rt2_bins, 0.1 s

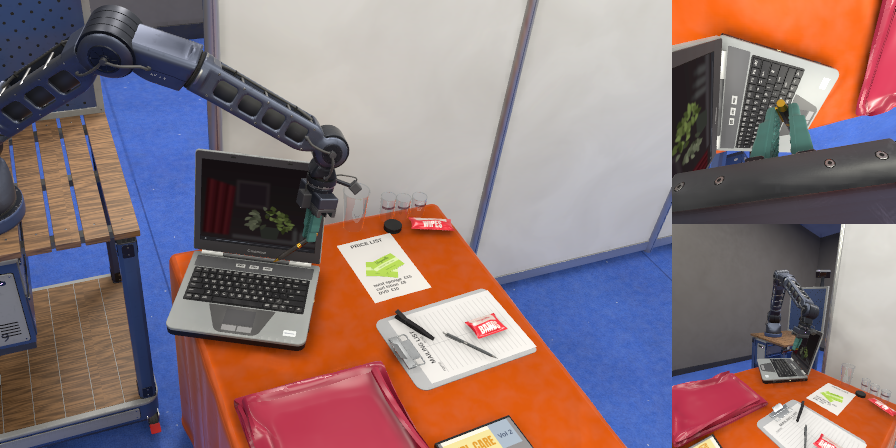R 573 636 950, 16 -21 -96, 99 7 15, 13. Camera 1834 125 2087, -71 32 -63, 37 93 7

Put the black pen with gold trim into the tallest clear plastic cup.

0 128 144 140 138 127 120 255
